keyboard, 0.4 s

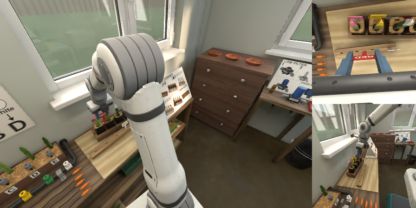R -295 492 508, -20 96 18, 68 1 73, 45. Camera 730, 0 64 77, 100 0 0

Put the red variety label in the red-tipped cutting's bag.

> d18 r54 w70 e2 x8
